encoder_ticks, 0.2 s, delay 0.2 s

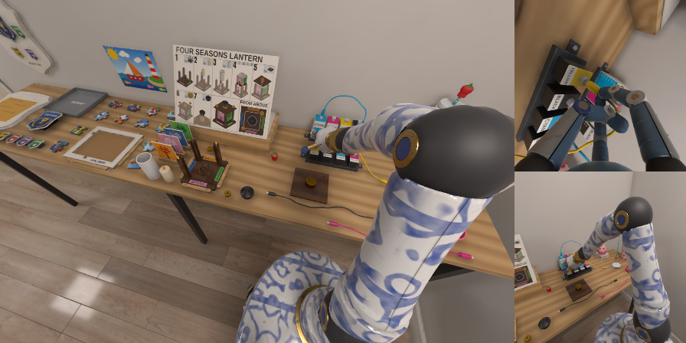R joints -7 18 -2 119 112 10 -110, 621 90 101, 71 22 -67, 68 3 73, 14, tips 0 29 102, 6 2 142, -9 5 144. Torso joints 412. Base. Camera 11 171 629, 59 16 -79, 27 -96 0
1972,2251,2027,3403,3327,2167,793,14,0,29,102,6,2,142,-9,5,144,412,0,0,2048

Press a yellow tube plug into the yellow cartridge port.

1973,2257,2029,3403,3324,2167,794,13,0,29,102,-9,-3,133,5,-1,136,411,0,0,2048
